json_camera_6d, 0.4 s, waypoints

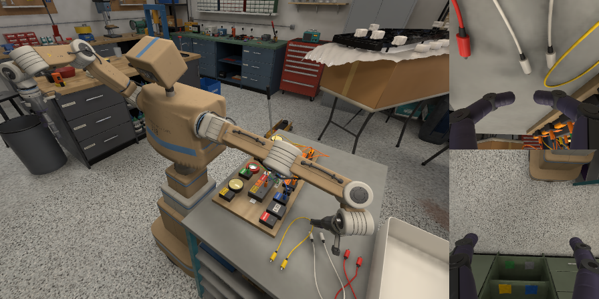R -716 -81 828, -2 81 59, 80 37 -48, 126, tips 0 -74 146, 0 74 147. L 372 286 730, 15 42 89, -95 -20 26, 22, tips 0 20 130, 0 -19 131. Base. Camera 1551, 0 -80 -60
{"right": {"position": [-0.716, -0.081, 0.828], "rotation": [0.606, -0.460, 0.649, 0.795, 0.369, -0.481], "gripper": 0.126, "thumb": [0.000, -0.074, 0.146], "index": [0.000, 0.074, 0.147]}, "left": {"position": [0.372, 0.286, 0.730], "rotation": [-0.287, 0.884, -0.368, -0.945, -0.199, 0.258], "gripper": 0.022, "thumb": [0.000, 0.020, 0.130], "index": [0.000, -0.019, 0.131]}, "base": [0.000, 0.000, 0.000]}

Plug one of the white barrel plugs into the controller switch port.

{"right": {"position": [-0.715, -0.081, 0.828], "rotation": [0.606, -0.460, 0.649, 0.795, 0.369, -0.481], "gripper": 0.126, "thumb": [0.000, -0.074, 0.146], "index": [0.000, 0.074, 0.147]}, "left": {"position": [0.369, 0.311, 0.728], "rotation": [-0.287, 0.884, -0.368, -0.946, -0.199, 0.257], "gripper": 0.022, "thumb": [0.000, 0.019, 0.130], "index": [0.000, -0.019, 0.131]}, "base": [0.000, 0.000, 0.000]}
